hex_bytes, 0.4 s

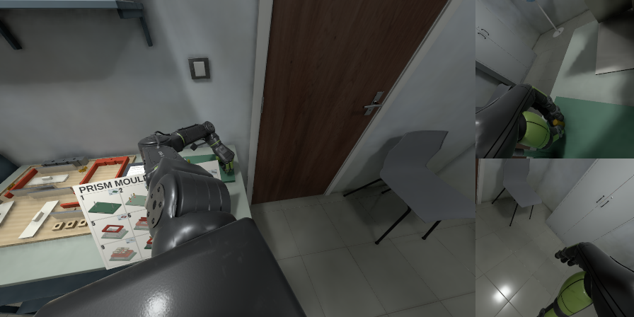R 438 222 -302, 0 100 0, 91 0 42, 96, tips 15 -12 123, 21 106 124, 4 106 125, -13 107 122, -28 104 102. L -61 597 551, 7 100 -2, -78 6 62, 3, tips 15 -37 124, 23 -55 125, 6 -54 125, -10 -43 56, -22 -42 51. Base. Head 66 43. Camera 1433, 0 68 73, 100 0 0

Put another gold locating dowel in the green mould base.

7FB7FE8018008008000008008008008008008008008008008008008008008008007FD803821800800800FFF8177DF7E98008008008018107F3800800800800800800800800800800800
